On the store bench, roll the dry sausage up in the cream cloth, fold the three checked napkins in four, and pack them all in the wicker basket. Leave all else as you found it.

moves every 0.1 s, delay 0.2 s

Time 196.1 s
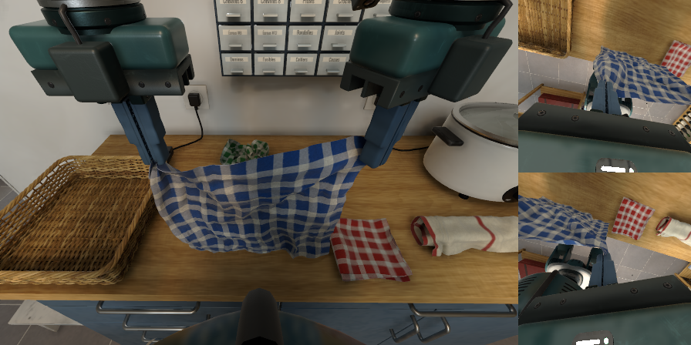C542 R531540293500600500587500549000e603500279 L471540296500600500600500499001e398496277 E500542

R496502486 L496502486
R496503488 L496504488
R497506492 L497506492
R499509496 L498508496e497500497
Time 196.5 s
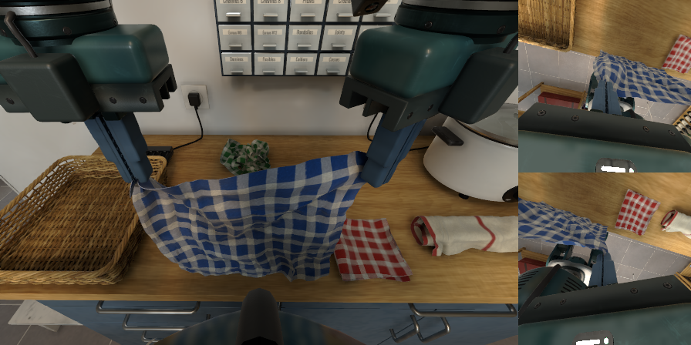C542 R529541286500600500587500549000e602498278 L469540288500600500600500500001e394496273 E500542

R500511501 L500511501
R500512506 L500512505
R500513511 L500513510
R500512514e500505504 L500512514
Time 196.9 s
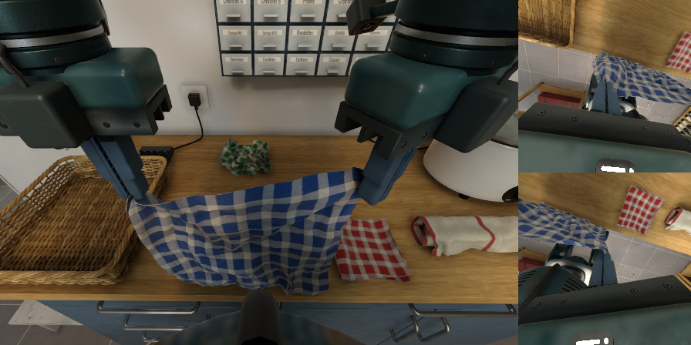C542 R529544285500600500587500549000e603499279 L468544287500600500600500500001e394497273 E500542

R500512518e499505504 L500512517
R500512519 L500512519
R500513520 L500513520
R500513520 L500513520
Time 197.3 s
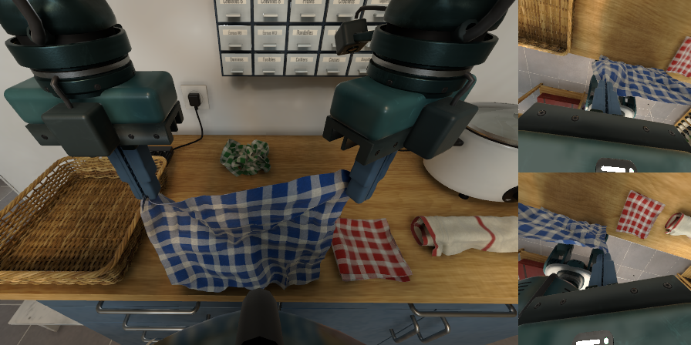C542 R529550292500600499587500549000e602503282 L468550294500600500600500500001e394500277 E500542

R500512518 L500512518e503504507
R500512517 L500512517e503503506
R500513516 L500513516
R500513516 L500513516
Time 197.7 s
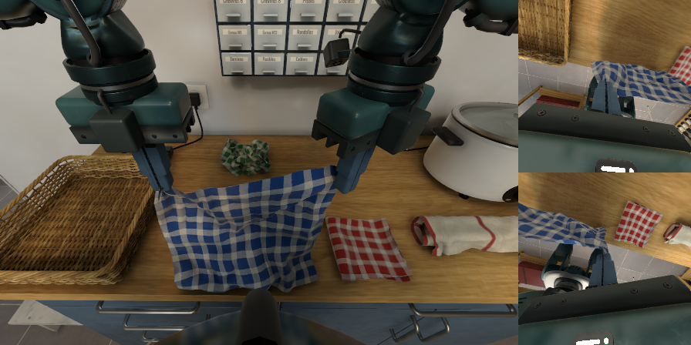C542 R529555299500600499587500549000e602506284 L468555301500600500600500500001e395503280 E500542

R500513517 L500513516
R500513516 L499513516
R500513516 L499513516
R500513516 L500513516
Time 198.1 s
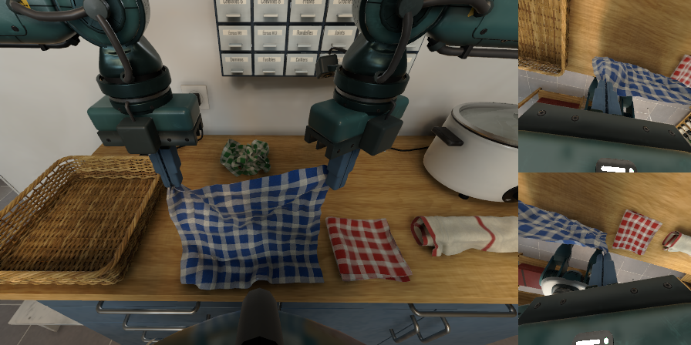C542 R529561306500600499587500549000e601509287 L468561308500600500600500500001e396505283 E500542

R500513516e497504504 L501512516
R500513516 L500513516
R500513517 L499513517
R500513518 L500513518e506504507
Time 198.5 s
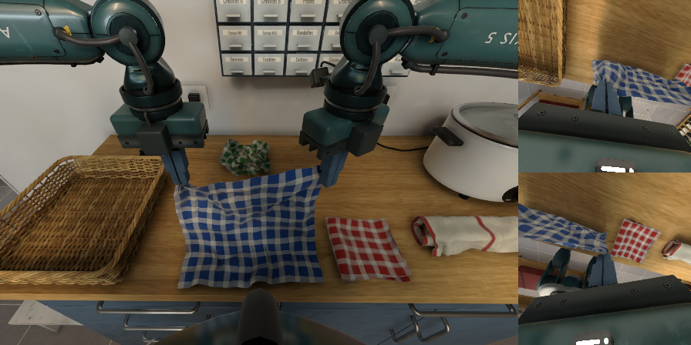C542 R529567314500600499587500549000e599513290 L468567316500600500600500500001e398509287 E500542

R500513518 L500513518e507503507
R500513517 L500514517
R500514518 L500513518
R500514519 L500513518
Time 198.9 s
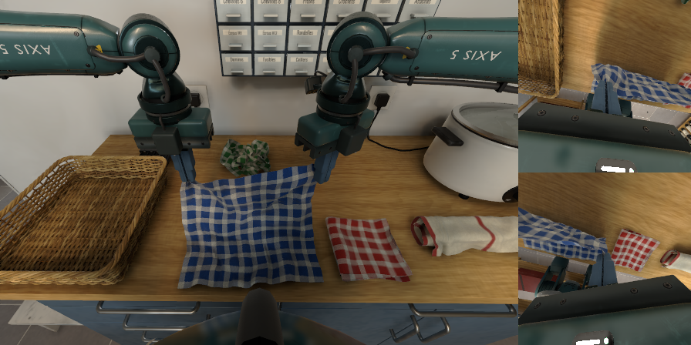C542 R529573321500600499587500549000e598515292 L468573323500600500600500500001e400511289 E500542

R500514519 L500513518
R500513518 L499514518
R500513518 L500513519
R500512517 L500512517
